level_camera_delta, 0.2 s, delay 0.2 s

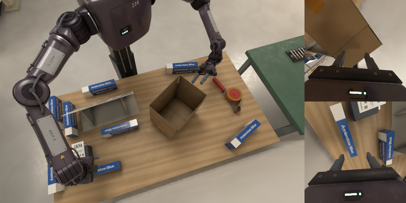R -311 852 -9, 10 99 13, -7 -12 99, 70. L 257 824 470, -61 10 -79, 51 -71 -49, 60. Base. Camera 1069, -2 92 38, 100 3 0

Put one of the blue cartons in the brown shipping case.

R464505477484478510500 L499500500 B500500500
